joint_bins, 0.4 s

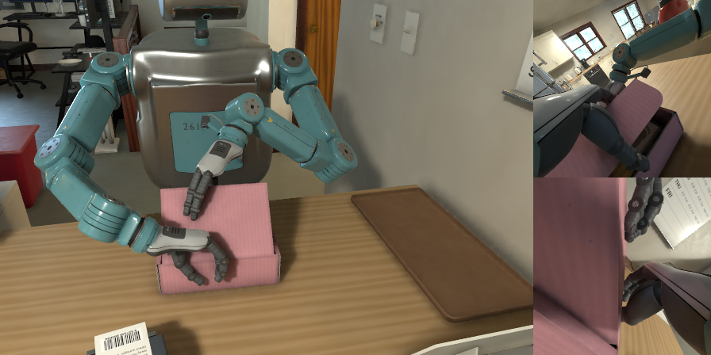R joints 75 19 -59 59 107 -61 -69, 617 -23 52, 8 35 -93, 3 94 35, 22, tips 15 28 124, 21 65 126, 4 65 125. L joints 63 17 -54 125 28 -90 53, 481 -25 133, 12 -26 -96, -90 39 -22, 96, tips 16 14 122, 22 -111 122, 5 -111 125. Torso joints 215. Base. Camera 1239 -19 593, -87 15 -47, 16 99 1

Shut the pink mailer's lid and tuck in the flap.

128 128 128 128 128 128 128 57 128 128 128 128 128 127 128 128 128 125 129 127 119 126 139 123 233 129 123 129 127 136 130 127 130 128 128 128 128 128
